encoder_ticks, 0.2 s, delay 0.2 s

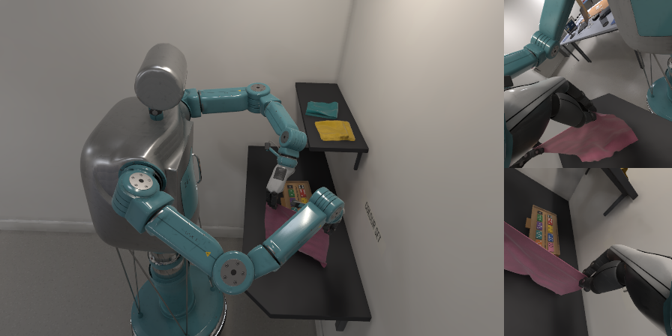R joints 70 32 -51 83 71 -74 -12, 587 -143 222, 0 0 -100, 63 78 0, 0, tips 17 44 124, 22 52 126, 5 40 121. L joints 99 17 -95 89 119 -59 -48, 420 -45 233, 0 0 -100, 37 93 0, 0, tips 14 -43 124, 21 -53 125, 5 -52 125. Torso joints 318. Base. Camera 345 -793 961, 0 79 -61, 100 2 3
2848,2410,1473,2996,2855,1209,1912,0,17,44,124,22,52,126,5,40,121,3179,2240,965,3060,3405,1380,1501,0,14,-43,124,21,-53,125,5,-52,125,318,0,0,2048

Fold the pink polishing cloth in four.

2796,2476,1490,3053,2872,1225,1895,0,21,82,100,17,21,109,6,34,117,3173,2187,936,3063,3383,1435,1543,1,17,-59,117,20,-42,120,5,-47,122,319,0,0,2048
